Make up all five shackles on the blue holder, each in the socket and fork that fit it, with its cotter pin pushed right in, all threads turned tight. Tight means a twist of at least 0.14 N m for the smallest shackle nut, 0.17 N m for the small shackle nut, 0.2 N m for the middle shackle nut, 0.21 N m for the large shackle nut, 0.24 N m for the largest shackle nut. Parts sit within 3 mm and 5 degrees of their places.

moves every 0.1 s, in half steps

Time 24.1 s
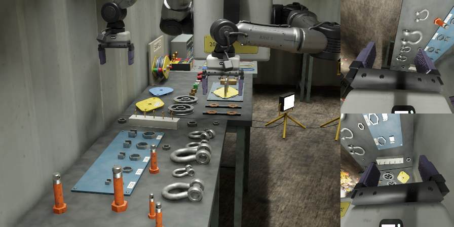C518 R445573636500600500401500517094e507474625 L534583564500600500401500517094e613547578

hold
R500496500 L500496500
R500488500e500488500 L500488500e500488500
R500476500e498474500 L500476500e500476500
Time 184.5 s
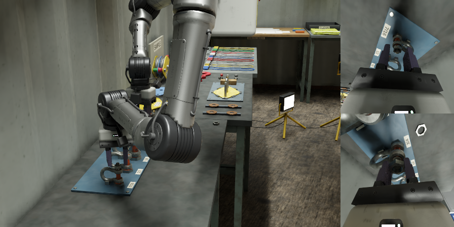C518 R468619612500600500592500462032e470524678 L454629540500600500401500487035e496583470

R498518500 L498516498e515504507
R498516500 L500506500e506500501
R500510500
hold
L500500498500500500465
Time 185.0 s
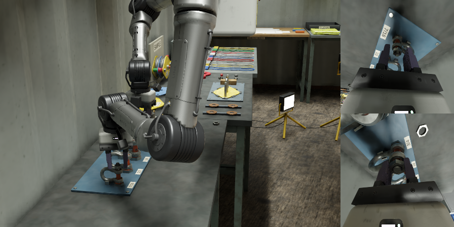C518 R467621612500600500592500462032e470526677 L454631540500600500401500487035e497583471

hold
hold
hold
hold
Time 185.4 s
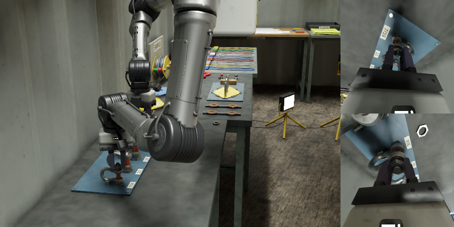C518 R467621612500600500592500462032e470526678 L454631540500600500401500487019e497583471

hold
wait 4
L500498500
hold
hold
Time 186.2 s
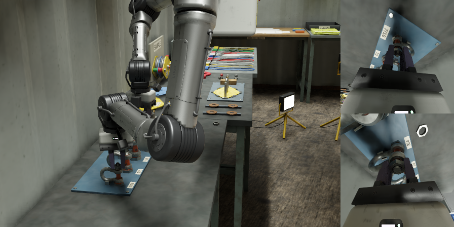C518 R467621612500600500592500462032e470526678 L454631540500600500401500487018e497583471

R500504500500536500500 L500498500500536500500
R500504500500574500500 L500500500500574500500
R500504500500602500500 L498500498500600500500e437474467
R500504500500614500500 L498500500500612500500
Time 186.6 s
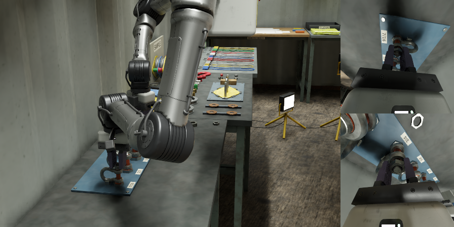C518 R468621612500600500574500433032e475531680 L455631540500600500402500522018e490580467

R500504500500620500500 L498498500500618500500
R500504500500620500500 L500498500502618500500e431464476
R500504500500622500500 L500498500502620500500
R498504500500622500500 L498498500500620500500
